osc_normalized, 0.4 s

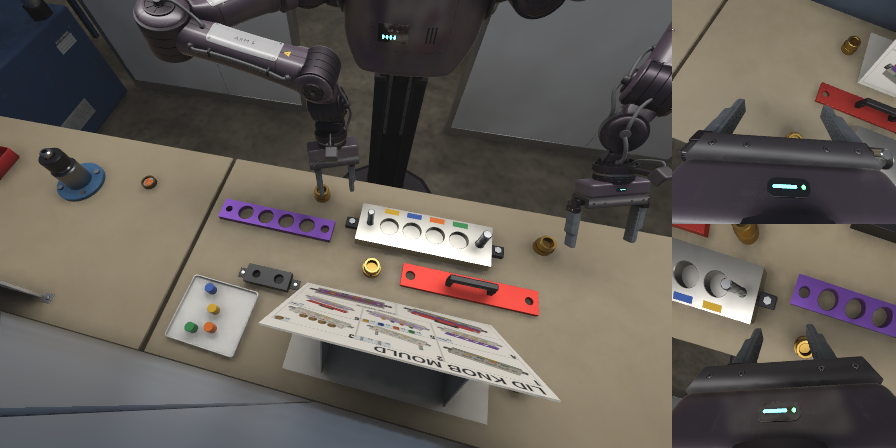R 378 -123 91, 32 10 -94, 30 -95 0, 62. L 453 432 137, 65 16 -74, 24 -97 0, 110. Base. Camera 825 -18 767, -45 -12 -88, -17 98 -4

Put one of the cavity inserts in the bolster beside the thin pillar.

[-0.153, -0.269, -0.136, -0.022, 0.082, -0.148, -0.13, 0.000, 0.000, 0.000, 0.000, 0.000, 0.000, -1.00, 0.000, 0.000, 0.000]
